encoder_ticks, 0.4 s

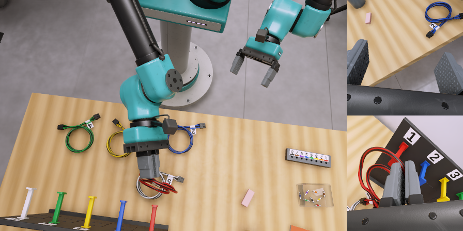R joints -30 54 77 34 -26 89, 812 132 272, 92 34 -21, 38 -61 69, 6. L joints 33 12 139 126 39 -21, 461 333 188, 87 -22 -45, -40 -83 -38, 94. Camera 861 198 868, -31 -7 -95, -24 97 0
1702,2662,2922,2435,1751,3060,6,2424,2188,3625,3479,2495,1813,94

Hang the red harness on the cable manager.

1719,2714,2807,2487,1809,2993,0,2424,2188,3626,3479,2495,1813,94
